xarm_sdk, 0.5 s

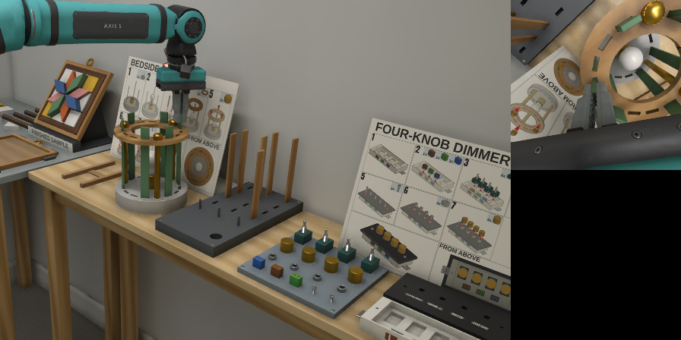R 719 -253 214, 0 1 -100, -82 58 0, 5. Camera -410 -1043 619, 83 42 -36, 47 -88 7
arm.set_servo_cartesian([718.9, -253.0, 213.6, 179.8, 0.4, -125.1])
arm.set_gripper_position(38)

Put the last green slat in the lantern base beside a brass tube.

arm.set_servo_cartesian([719.3, -253.2, 203.0, 179.7, 0.3, -125.2])
arm.set_gripper_position(185)
